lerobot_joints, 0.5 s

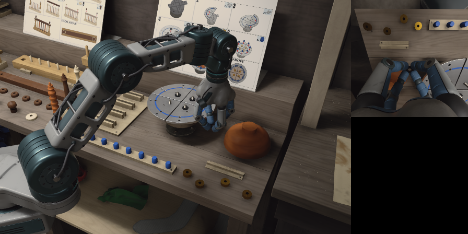R joints 37 -53 37 64 -1 79 -75, 651 32 133, 1 0 -100, -3 100 0, 13, tips 0 -17 156, 17 0 157, 0 16 156, -16 0 157. Torso joints 572. Base. Camera 306 -744 786, 22 77 -60, 96 -28 0
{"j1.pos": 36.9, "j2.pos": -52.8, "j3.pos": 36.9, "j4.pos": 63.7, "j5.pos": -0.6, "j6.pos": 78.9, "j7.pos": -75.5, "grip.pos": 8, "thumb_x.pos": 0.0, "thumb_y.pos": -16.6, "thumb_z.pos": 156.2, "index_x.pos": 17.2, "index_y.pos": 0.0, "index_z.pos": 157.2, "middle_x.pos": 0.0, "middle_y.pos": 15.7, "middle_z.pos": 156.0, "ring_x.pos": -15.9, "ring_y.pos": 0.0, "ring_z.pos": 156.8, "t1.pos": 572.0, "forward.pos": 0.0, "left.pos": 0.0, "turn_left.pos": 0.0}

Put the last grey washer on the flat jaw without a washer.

{"j1.pos": 34.5, "j2.pos": -66.8, "j3.pos": 29.9, "j4.pos": 69.1, "j5.pos": -0.1, "j6.pos": 78.4, "j7.pos": -59.6, "grip.pos": 0, "thumb_x.pos": 0.0, "thumb_y.pos": -9.3, "thumb_z.pos": 153.0, "index_x.pos": 1.2, "index_y.pos": 1.0, "index_z.pos": 148.7, "middle_x.pos": 0.5, "middle_y.pos": 4.3, "middle_z.pos": 150.5, "ring_x.pos": -1.9, "ring_y.pos": 1.0, "ring_z.pos": 149.3, "t1.pos": 573.2, "forward.pos": 0.0, "left.pos": 0.0, "turn_left.pos": 0.0}
